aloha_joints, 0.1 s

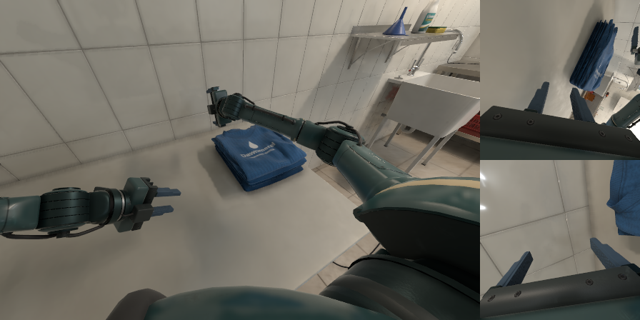R joints 70 39 -66 77 22 -43 -35, 744 -256 1014, 94 0 -34, -34 0 -94, 110. L joints 111 30 -133 115 -130 6 -42, 442 -10 914, 26 -72 -64, 21 -61 77, 41. Torso joints 358. Base. Head -28 40. Camera 104 -40 1296, 68 -36 -64, -47 -88 0
[1.942, 0.531, -2.313, 2.013, -2.264, 0.112, -0.729, 0.38, 1.225, 0.676, -1.158, 1.347, 0.388, -0.750, -0.614, 1.00, 0.358, 0.000, 0.000, 0.000, -0.489, 0.698]

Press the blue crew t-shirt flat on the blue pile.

[1.942, 0.532, -2.313, 2.013, -2.264, 0.112, -0.729, 0.38, 1.216, 0.660, -1.156, 1.333, 0.357, -0.747, -0.598, 1.00, 0.358, 0.000, 0.000, 0.000, -0.488, 0.698]
